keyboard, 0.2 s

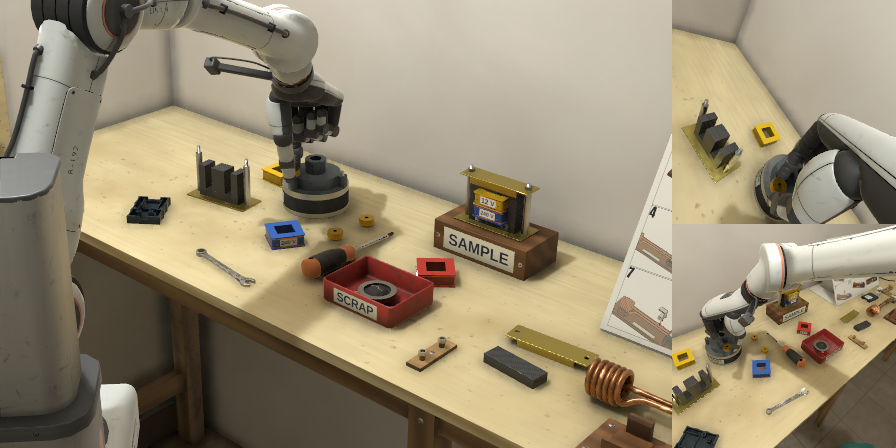R -68 713 1705, 0 100 1, 20 -1 98, 9, tips 21 45 176, 22 87 178, 10 64 89, -15 61 79, -31 59 72. Base. Camera 799, 0 43 90, 100 -1 0

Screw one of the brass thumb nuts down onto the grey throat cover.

> f1 q4 x9 thumb -2 -8 2 index -1 8 3
